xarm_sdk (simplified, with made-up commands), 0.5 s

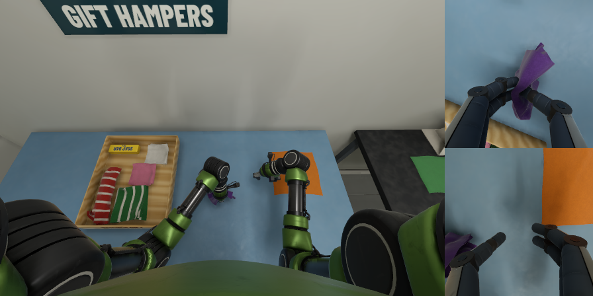R 416 -206 141, 9 -1 -100, 0 -100 1, 42, tips 0 -30 146, 12 29 146, -12 29 146. L 357 11 122, 23 1 -97, -96 -16 -23, 0, tips 0 7 142, 12 -8 145, -12 -8 145. Base. Head 0 60. Camera 99 -1 989, 49 0 -87, 0 -100 0
right.set_servo_cartesian([415.6, -205.7, 141.5, 179.7, -5.1, 0.2])
right.set_gripper_position(282)
right.move_thumb(0.0, -30.0, 145.6)
right.move_index(11.5, 28.9, 146.5)
right.move_middle(-11.5, 29.0, 146.5)
left.set_servo_cartesian([357.4, 11.0, 121.7, -166.7, -1.7, -81.2])
left.set_gripper_position(0)
left.move_thumb(0.0, 6.8, 142.4)
left.move_index(11.5, -7.6, 144.7)
left.move_middle(-11.5, -8.4, 144.8)
base.move(0.0, 0.0, 0.0)
head.move(0.0, 60.3)

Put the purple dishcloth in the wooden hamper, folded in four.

right.set_gripper_position(284)
right.move_thumb(0.0, -29.5, 145.5)
right.move_index(11.5, 28.4, 146.4)
right.move_middle(-11.5, 28.8, 146.5)
left.set_servo_cartesian([356.5, 11.4, 148.2, -165.1, -2.7, -75.9])
left.move_thumb(0.0, 1.6, 140.1)
left.move_index(11.5, -2.4, 142.5)
left.move_middle(-11.5, -2.6, 142.6)
base.move(-0.1, -0.1, 0.0)
head.move(-0.1, 60.2)
